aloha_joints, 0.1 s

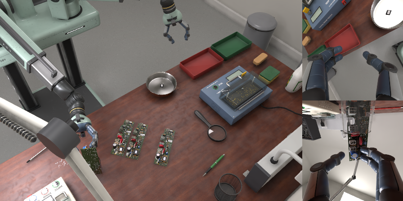R joints -15 63 101 -128 -46 42, 725 -130 145, 94 -34 7, 34 94 -5, 38, tips 0 -28 145, 12 27 146, -12 27 146. L joints 42 94 58 9 -72 11, 496 527 180, 38 15 -91, -51 -79 -34, 50, tips 0 34 146, 12 -33 147, -12 -33 147. Torso joints 606. Camera 1271 -250 1071, -49 38 -79, 61 79 1
[0.735, 1.648, 0.058, 0.152, -1.254, 0.197, 0.40, 0.000, 0.034, 0.146, 0.012, -0.033, 0.147, -0.012, -0.033, 0.147, -0.267, 1.093, 0.101, -2.227, -0.809, 0.740, 0.30, 0.000, -0.028, 0.145, 0.012, 0.027, 0.146, -0.012, 0.027, 0.146, 0.606]

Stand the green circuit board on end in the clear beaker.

[0.735, 1.648, 0.058, 0.152, -1.254, 0.197, 0.40, 0.000, 0.034, 0.146, 0.012, -0.033, 0.147, -0.012, -0.033, 0.147, -0.278, 1.090, 0.094, -2.219, -0.819, 0.737, 0.35, 0.000, -0.031, 0.145, 0.012, 0.030, 0.146, -0.012, 0.030, 0.146, 0.606]
